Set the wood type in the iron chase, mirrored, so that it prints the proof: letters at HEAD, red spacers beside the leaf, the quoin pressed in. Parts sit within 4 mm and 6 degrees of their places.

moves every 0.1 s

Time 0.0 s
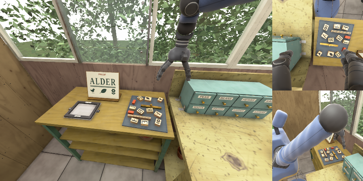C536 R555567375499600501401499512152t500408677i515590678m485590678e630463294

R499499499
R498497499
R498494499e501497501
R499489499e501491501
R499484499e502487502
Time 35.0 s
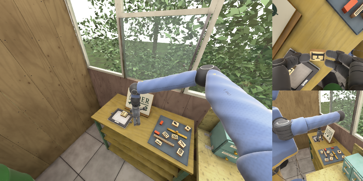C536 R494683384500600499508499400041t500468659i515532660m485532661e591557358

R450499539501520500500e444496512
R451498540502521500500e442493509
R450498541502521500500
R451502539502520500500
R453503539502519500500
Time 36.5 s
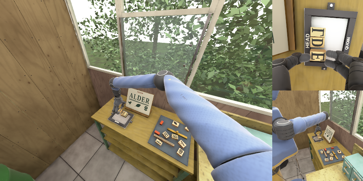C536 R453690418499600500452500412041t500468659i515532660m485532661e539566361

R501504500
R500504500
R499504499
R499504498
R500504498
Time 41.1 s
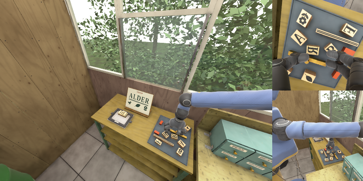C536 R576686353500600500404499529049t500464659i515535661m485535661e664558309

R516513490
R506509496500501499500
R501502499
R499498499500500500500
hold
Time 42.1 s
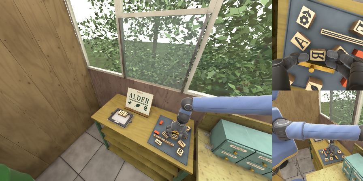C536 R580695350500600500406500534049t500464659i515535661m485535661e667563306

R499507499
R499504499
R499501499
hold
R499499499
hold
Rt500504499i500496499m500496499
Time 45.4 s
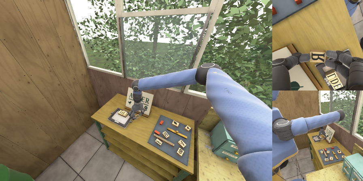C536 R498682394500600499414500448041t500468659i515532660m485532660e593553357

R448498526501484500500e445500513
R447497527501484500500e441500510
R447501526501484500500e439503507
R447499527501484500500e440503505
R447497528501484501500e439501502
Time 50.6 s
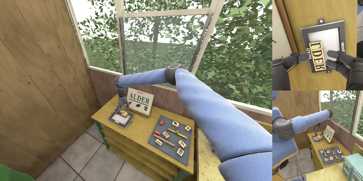C536 R467684411498600500429499429049t500464660i515536661m485536661e558557363

R555500466499524500500
R554500466499524500500
R554500465499523499500e559505490
R554500465499523499500e557503487
R553499466499523499500
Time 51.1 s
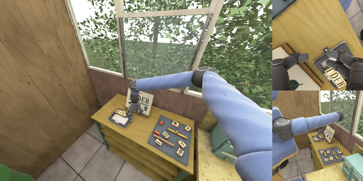C536 R497684392498600501406499467049t500464660i515536661m485536661e594560357

R554500466499523499500
R553500467499524500500
R553500466499524500500e554503476
R553499466499523499500e548486477
R553498467499523499500
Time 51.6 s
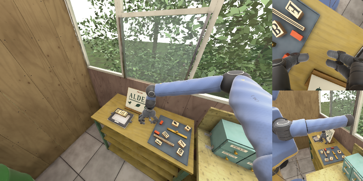C536 R527684374499600501401498512049t500464660i515536661m485536661e624559344

R553498467499523499500e550494469
R553500466498523499500e550498466
R553499467499523499500e550500462
R553500467499523499500
R552498467499523500500e549502454
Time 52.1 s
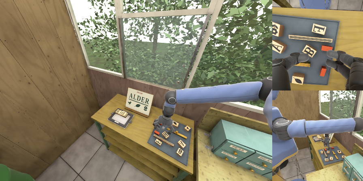C536 R557685356499600501416499554049t500464660i515536661m485536661e651558324

R552499466499523500500e548501450
R552500467499522499500e545502448
R550503469499521499500e541503447
R545507472500518499500
R531512479500511499500
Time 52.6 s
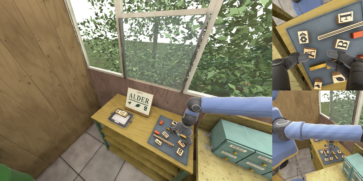C536 R585686339499600501444499583049t500464660i515536661m485536661e674559295

R518514487499505499500
R507509495
hold
hold
hold
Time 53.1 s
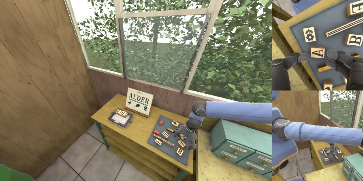C536 R590691336500600500448500585049t500464660i515536661m485536661e677562291

hold
hold
hold
hold
hold
R498505500
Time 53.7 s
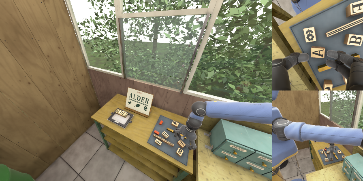C536 R590691336500600500448500585049t500464660i515536661m485536661e677562291

R499512500
R499513499
R499510499
R499507499
R499504499
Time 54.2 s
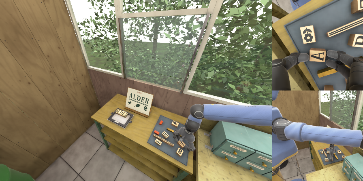C536 R590697336500600499448501585049t500464660i515536661m485536661e676565292

R499501499e501498499
Re502497498
hold
hold
hold
hold
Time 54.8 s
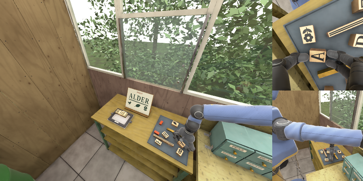C536 R590698336500600500448500585049t500464660i515536661m485536661e676565292

Rt500505499i500495499m500495499
hold
Rt500504499
Rt500502499i500494499m500494499
Rt500503499i500498499m500498499
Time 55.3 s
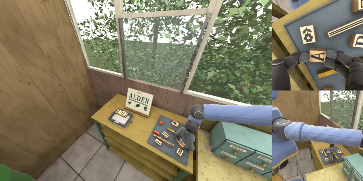C536 R590698336500600500448500585042t500467659i515531660m485531660e676565292

Rt500505499i500497499m500497499
Rt500506498
hold
Rt500506498i500497499m500497499
Rt500507497
R499494499
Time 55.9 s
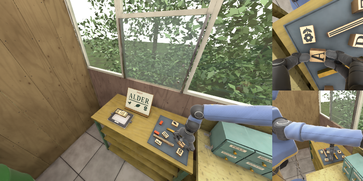C536 R590698336500600500448500585041t500468659i515531660m485531660e676565292

R499484499
R491474504500496500500
R477468513500489500500
R462471522500481500500e476484537
R452483528500475500500e466489550
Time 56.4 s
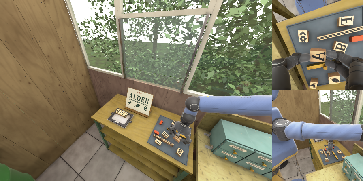C536 R578684344500600500431500572041t500468659i515532661m485532661e671558301

R447492531500472499500
R446497532500472500500
R447499531500472500500e455499547
R448499530500472500500e455497543
R447498530500472500500e453497540
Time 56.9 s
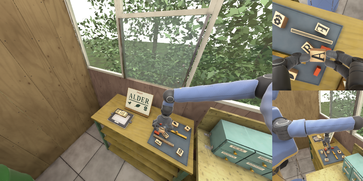C536 R550684361501600499403501526041t500468659i515532661m485532661e646556329

R446498530500472500500e452498537
R446497532501472501500e451496533
R447499532501472501500
R447499531501472500500
R447498531501472500500
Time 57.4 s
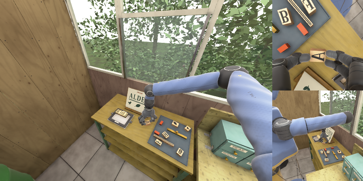C536 R521684379501600500404501472041t500468659i515532661m485532661e617555348

R446498531501472501500e447496522
R446499531501472501500e445493520
R447499530501472500500
R447499530501472500500
R448502530500473500500
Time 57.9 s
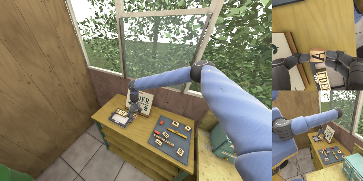C536 R492684396501600500432500426041t500468659i515532661m485532661e586551359

R451505529501475500500e445500509
R460509523501481501500
R475513514501489501500
R488511506
R497505501
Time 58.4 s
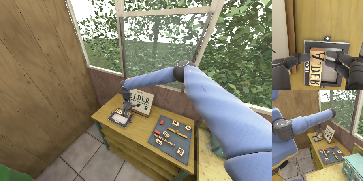C536 R477688405500600500452500412041t500468659i515532661m485532661e565553362

R500500499501500500500
hold
hold
hold
hold
R500500499
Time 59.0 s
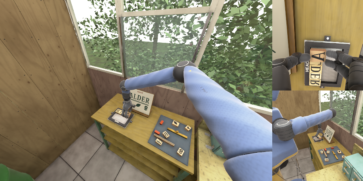C536 R477688405500600501452501412041t500468659i515532661m485532661e565553362

hold
hold
hold
R499499499499500500500
R499501500497500501500
R499502500497500501500
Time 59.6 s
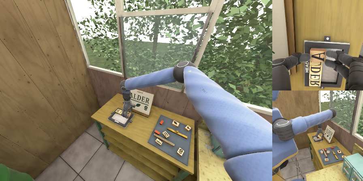C536 R477689405499600498452498412041t500468659i515532661m485532661e565554362

R500503500
R499502499
R499502499
R499503499
R499503499
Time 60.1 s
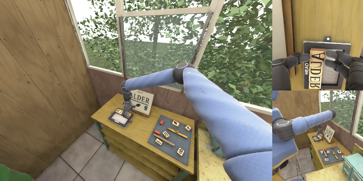C536 R477691406499600497452497412041t500468659i515532661m485532661e565556362

R499502500
R498501500
R496500500
R496499500
R497500500
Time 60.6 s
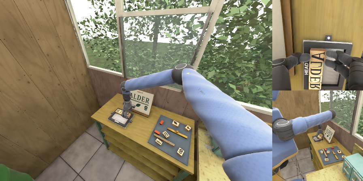C536 R476692406499600497452497412041t500468659i515532661m485532661e563557362

R498502499
R499503499
R499503499
R499503499
R499504499
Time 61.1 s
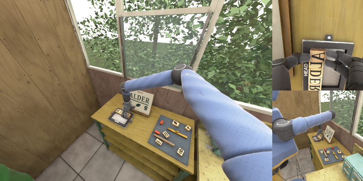C536 R476694406499600497452497412041t500468659i515532661m485532661e563558362

R500503500
R500502501
R500500502
hold
hold
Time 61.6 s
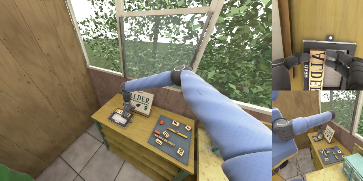C536 R477695407499600497452497412041t500469659i515532661m485532661e563559362

hold
R499499499t500503499i500497499m500497499
Rt500500499i500499500m500499500
R499498499t500498500i500502500m500502500
R499496499t500497500i500503501m500503501
R500488499500499500500t500496501
R504480498500497500500i500502500m500502500
